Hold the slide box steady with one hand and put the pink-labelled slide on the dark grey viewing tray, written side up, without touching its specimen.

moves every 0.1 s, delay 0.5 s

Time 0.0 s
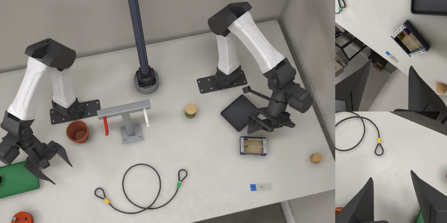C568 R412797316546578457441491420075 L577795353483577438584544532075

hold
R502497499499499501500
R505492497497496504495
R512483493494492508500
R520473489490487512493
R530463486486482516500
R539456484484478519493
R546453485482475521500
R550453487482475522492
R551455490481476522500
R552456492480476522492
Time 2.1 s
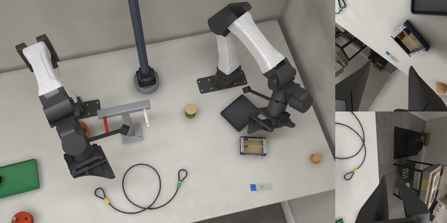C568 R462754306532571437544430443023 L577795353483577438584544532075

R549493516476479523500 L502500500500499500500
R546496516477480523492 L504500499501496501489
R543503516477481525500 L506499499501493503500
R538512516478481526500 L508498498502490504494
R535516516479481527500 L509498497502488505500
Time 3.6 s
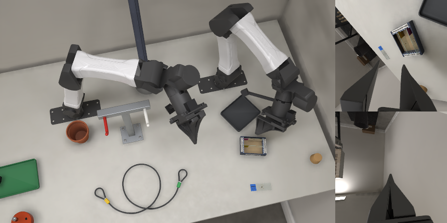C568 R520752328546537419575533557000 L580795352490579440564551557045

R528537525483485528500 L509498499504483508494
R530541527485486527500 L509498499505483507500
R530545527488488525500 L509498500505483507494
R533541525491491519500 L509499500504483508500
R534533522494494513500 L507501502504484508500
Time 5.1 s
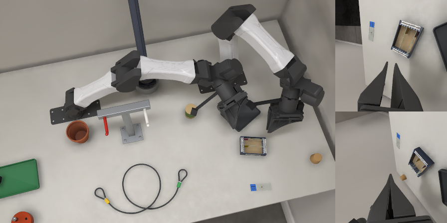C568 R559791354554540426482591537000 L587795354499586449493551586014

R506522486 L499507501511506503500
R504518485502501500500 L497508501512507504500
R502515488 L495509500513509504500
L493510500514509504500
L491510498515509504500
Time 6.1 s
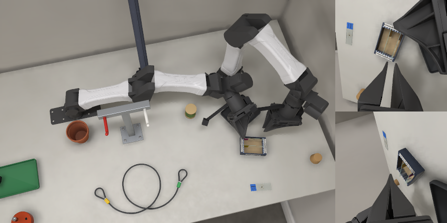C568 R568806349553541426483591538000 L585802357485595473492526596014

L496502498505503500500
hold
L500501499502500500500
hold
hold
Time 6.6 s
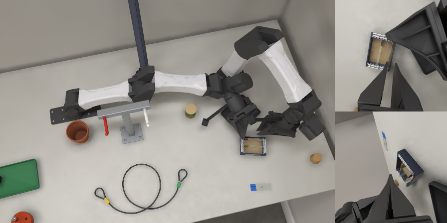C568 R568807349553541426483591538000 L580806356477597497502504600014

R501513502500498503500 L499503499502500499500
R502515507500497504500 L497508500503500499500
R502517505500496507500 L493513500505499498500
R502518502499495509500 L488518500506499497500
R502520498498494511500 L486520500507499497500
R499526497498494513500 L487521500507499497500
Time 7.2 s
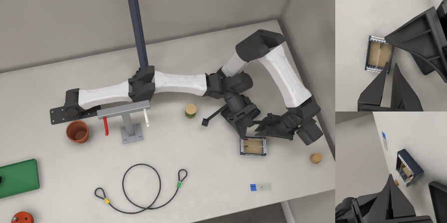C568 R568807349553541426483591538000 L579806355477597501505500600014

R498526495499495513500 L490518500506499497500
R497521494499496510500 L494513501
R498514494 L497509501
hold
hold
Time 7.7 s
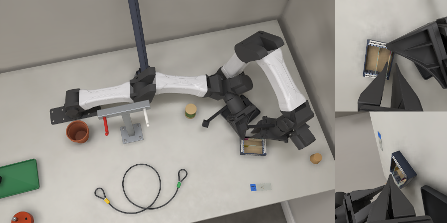C568 R569812350553545428473589535000 L575810355481598506504495600014

hold
R495510496500500505500
R493509494499502505500
R492507494498502505500
R493506494498502503500
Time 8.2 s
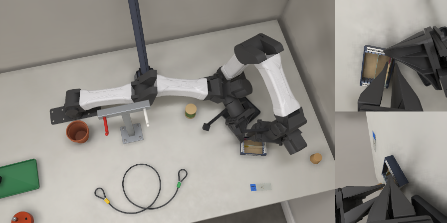C568 R569816349552548429463587532000 L573815354483598509503491600014

R496507496499501502500
R498506498500500502500
R497511499501499505500
R497511499502499505500 L499506502501500501500
R498515499503498505500 L500508502500501502500
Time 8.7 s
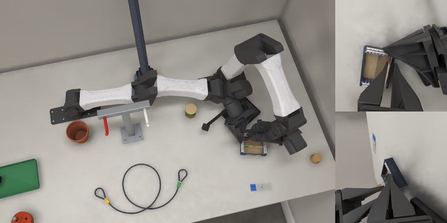C568 R568817348550548428461587531000 L573814354483598509503491600014

R498520499503498505500 L499510502499501502500
R497524500503498506500 L499511502498501503500
R495528501504498507500 L499511502498500503500
R494531502504498508500 L499510502498500503500
R493533502504498509500
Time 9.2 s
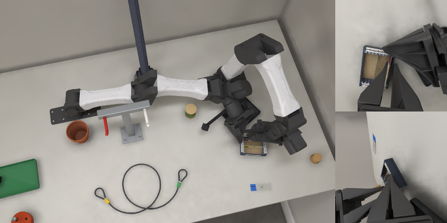C568 R567817348550549428460586531000 L573815354483598509503491600014

R492533502 L498506501
L499504501
hold
hold
R492534502 L498503500500499502500
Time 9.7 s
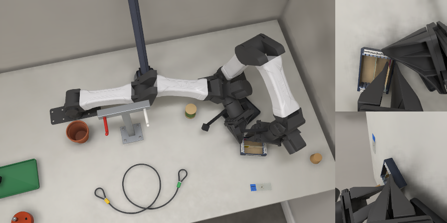C568 R568817348550550429460586532000 L573818355480598506504495600014

L498503499500498501496
L498503499
L499503500500498501496
L499503500500499501497
L498503499500499501500
L499503499500499501497
hold
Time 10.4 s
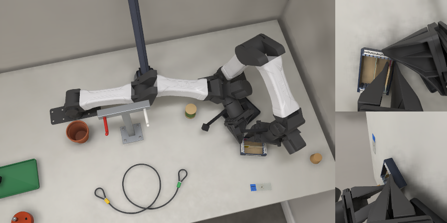C568 R568817348550549429460586531000 L573819354480598506504495600014

hold
L499502499
L500497498499499500500
L502491497498499499500
L501485496
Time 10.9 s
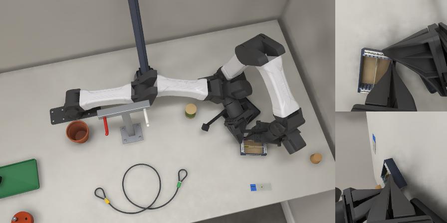C568 R568817348550549428460586531000 L572819354480598506503495600000

L500480496
L500478496498500499500
L500479497
L500483497
L500487497498500500500
hold
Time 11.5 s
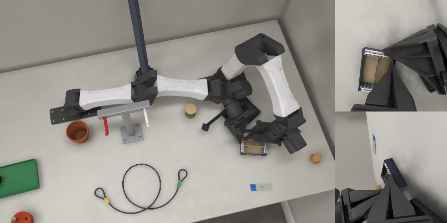C568 R568817348550549428460586531000 L572817354480598506503495600000

hold
hold
R496520503504498506500 L502494503497502502500
R498508504502498504500 L505493509495505505500
R500498503501499501500 L509490514491508508500
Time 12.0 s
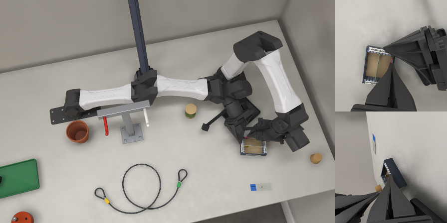C568 R568817348550549428460586531000 L572811354480598505503495600000

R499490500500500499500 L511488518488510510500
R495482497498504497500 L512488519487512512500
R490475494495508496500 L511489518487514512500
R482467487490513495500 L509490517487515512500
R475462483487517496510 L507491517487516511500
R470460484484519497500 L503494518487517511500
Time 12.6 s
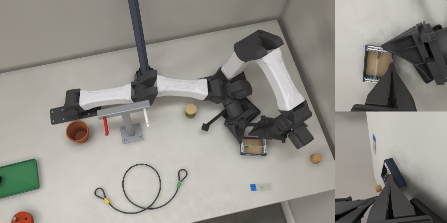C568 R568816349550549428460586531000 L575809356476597501508501600000

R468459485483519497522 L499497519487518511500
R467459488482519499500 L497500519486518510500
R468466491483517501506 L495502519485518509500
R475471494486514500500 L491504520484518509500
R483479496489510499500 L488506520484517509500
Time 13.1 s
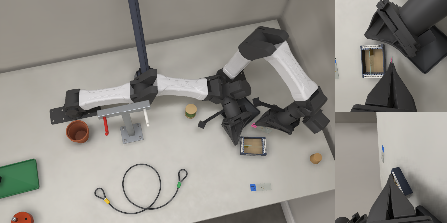C568 R561812344539540417465590527002 L579805365458590490528523593000

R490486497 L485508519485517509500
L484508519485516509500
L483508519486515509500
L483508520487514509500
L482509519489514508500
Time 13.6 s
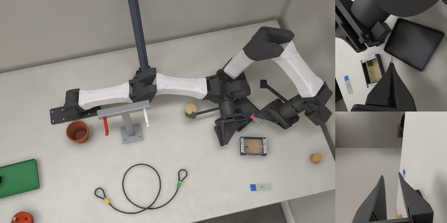C568 R548800340515518403468594512030 L579805373444581485549547573000

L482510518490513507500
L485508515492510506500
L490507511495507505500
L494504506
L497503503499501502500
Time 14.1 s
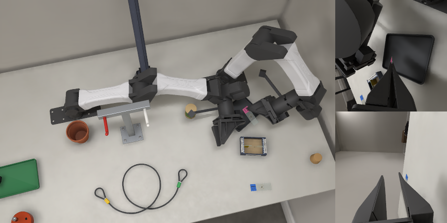C568 R546799340511513402468594509030 L573809382431571484559567545000

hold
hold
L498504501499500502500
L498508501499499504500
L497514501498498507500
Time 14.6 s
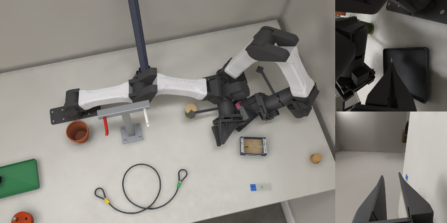C568 R546799340511513402468594509030 L568812388424564488560575528000

L497518502498498508500
L497517502498498507500
L498514501
L499510500499499502500
L499507499
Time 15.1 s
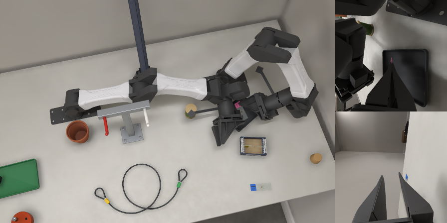C568 R546799340511513402468594509030 L567814388423562488557577528000

hold
hold
L500505500
hold
hold
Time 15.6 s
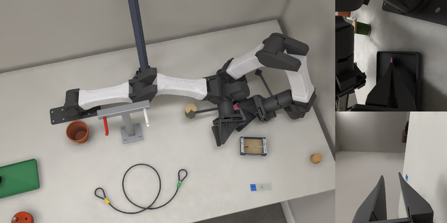C568 R546799340511513402468594509030 L567819389419557486552581528000

L500506500
L500507500
L500509500
L500510500499500500515
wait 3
L502507501
L503506502500501498500
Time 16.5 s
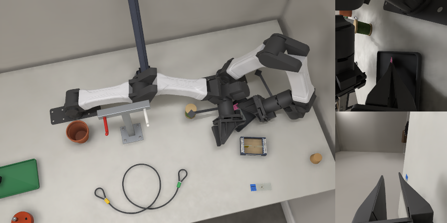C568 R546799340511513402468594509030 L566819389418555485550582528000

L505505503
L508504504
L510502504
L513498503500500495500
L515492503500499493500
L516484502500497488500
L516478501500495485505
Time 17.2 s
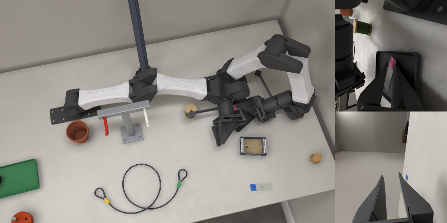C568 R546799340511513402468594509030 L566820389418555485549582529015

L515475501501493482500
L514475503501491481507
L512475504501490481500
L510476504501491483503
L507481503501493487500
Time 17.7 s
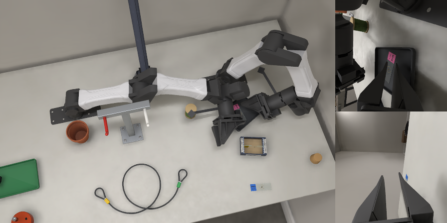C568 R546799340511513402468594509030 L572817390424562483556577530015

L505487503501495490500
L503492502
L502495502500498497500
hold
hold
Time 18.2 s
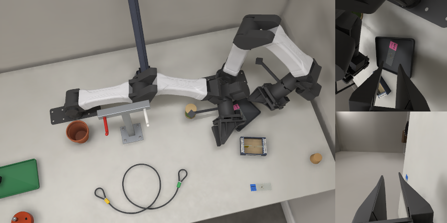C568 R546799340511513402468594509030 L577807391446581475571559538030

hold
hold
hold
hold
hold
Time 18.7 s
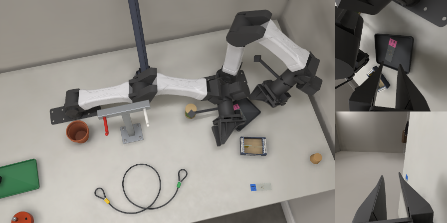C568 R546799340511513402468594509030 L578805391452583473573555540030

hold
hold
hold
hold
hold
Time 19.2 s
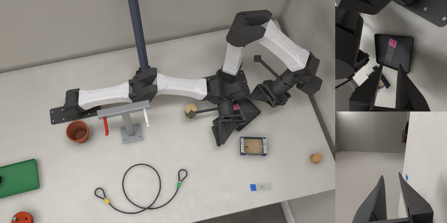C568 R546799340511513402468594509030 L578805391452583473573555540030

hold
hold
hold
hold
hold
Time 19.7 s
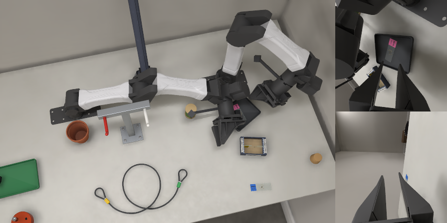C568 R546799340511513402468594509030 L578805391452583473573555540030

done
